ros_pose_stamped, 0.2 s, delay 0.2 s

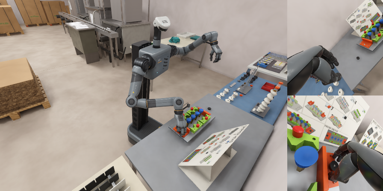R 511 -288 85, 0 1 -100, 73 -68 0, 45, tips 16 16 124, 26 77 125, 6 77 125, -13 40 66. L 449 380 409, 0 0 -100, -91 42 0, 22, tips 17 -27 124, 25 -66 125, 6 -66 124, -13 -40 67. Base. Camera 680 -970 898, -49 63 -61, 78 63 2
right_pose: {position: {x: 0.5110, y: -0.2882, z: 0.0855}, orientation: {x: -0.917, y: -0.398, z: -0.001, w: 0.003}}
right_gripper: {position: 0.0445}
right_thumb: {thumb_x: 0.0163, thumb_y: 0.0162, thumb_z: 0.1239}
right_index: {index_x: 0.0263, index_y: 0.0774, index_z: 0.1248}
right_middle: {middle_x: 0.0056, middle_y: 0.0771, middle_z: 0.1246}
right_ring: {ring_x: -0.0131, ring_y: 0.0400, ring_z: 0.0664}
left_pose: {position: {x: 0.4491, y: 0.3799, z: 0.4094}, orientation: {x: -0.538, y: 0.843, z: -0.002, w: 0.001}}
left_gripper: {position: 0.0222}
left_thumb: {thumb_x: 0.0169, thumb_y: -0.0273, thumb_z: 0.1236}
left_index: {index_x: 0.0252, index_y: -0.0659, index_z: 0.1250}
left_middle: {middle_x: 0.0056, middle_y: -0.0661, middle_z: 0.1244}
left_ring: {ring_x: -0.0131, ring_y: -0.0402, ring_z: 0.0666}
base: {forward: 0.0000, left: 0.0000, turn_left: 0.000}

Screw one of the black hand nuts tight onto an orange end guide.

right_pose: {position: {x: 0.5112, y: -0.2878, z: 0.0865}, orientation: {x: -0.689, y: -0.725, z: -0.001, w: 0.001}}
right_thumb: {thumb_x: 0.0157, thumb_y: 0.0163, thumb_z: 0.1236}
right_index: {index_x: 0.0267, index_y: 0.0773, index_z: 0.1249}
right_middle: {middle_x: 0.0056, middle_y: 0.0773, middle_z: 0.1246}
right_ring: {ring_x: -0.0132, ring_y: 0.0400, ring_z: 0.0657}
left_pose: {position: {x: 0.4479, y: 0.3794, z: 0.4100}, orientation: {x: -0.538, y: 0.843, z: -0.002, w: 0.001}}
left_gripper: {position: 0.0224}
left_thumb: {thumb_x: 0.0168, thumb_y: -0.0274, thumb_z: 0.1235}
left_index: {index_x: 0.0254, index_y: -0.0658, index_z: 0.1249}
left_middle: {middle_x: 0.0056, middle_y: -0.0663, middle_z: 0.1245}
left_ring: {ring_x: -0.0133, ring_y: -0.0402, ring_z: 0.0667}
base: {forward: 0.0000, left: 0.0000, turn_left: -0.002}
